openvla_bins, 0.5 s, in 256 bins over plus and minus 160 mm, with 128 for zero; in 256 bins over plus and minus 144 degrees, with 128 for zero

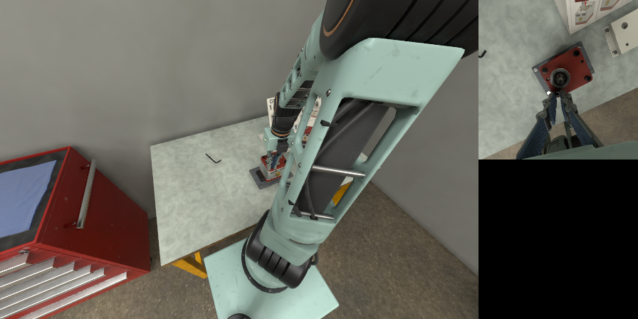R 137 23 671, 0 64 77, 98 -14 11, 11. Base. Camera 662, 0 -65 -76

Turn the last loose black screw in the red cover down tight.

124 127 129 128 156 161 38 128 128 128
